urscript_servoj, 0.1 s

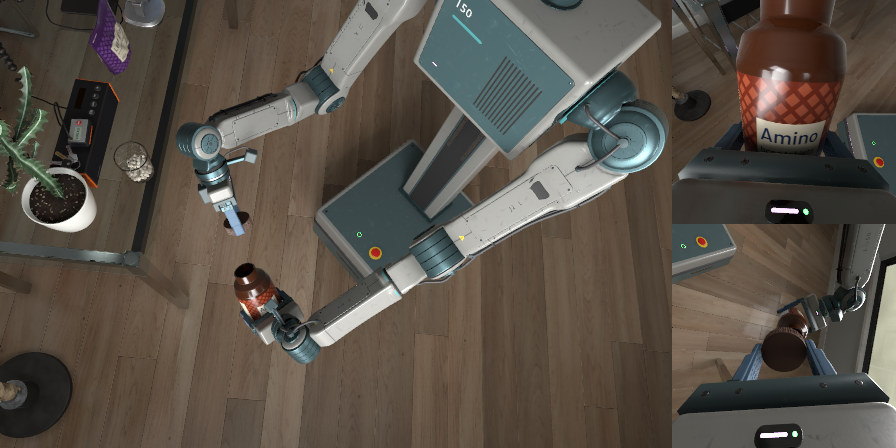R joints 21 7 92 47 -102 -145, 595 -158 914, 9 63 -77, 35 71 62, 59. L joints 34 -8 37 -140 71 -104, 653 -5 719, 1 -70 -71, -100 5 -7, 91. Torso joints 828. Camera 742 177 1987, -28 -17 -94, -76 64 11
servoj([0.3629, 0.1172, 1.6132, 0.8171, -1.7864, -2.5274]) # right
rq_move(117) # right
servoj([0.5966, -0.1397, 0.6427, -2.4390, 1.2436, -1.8086]) # left
rq_move(45) # left
set_torso([0.828])

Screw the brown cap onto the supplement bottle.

servoj([0.3581, 0.0225, 1.5355, 0.7315, -1.7312, -2.6077]) # right
rq_move(140) # right
servoj([0.5961, -0.1399, 0.6440, -2.4391, 1.2442, -1.8082]) # left
rq_move(68) # left
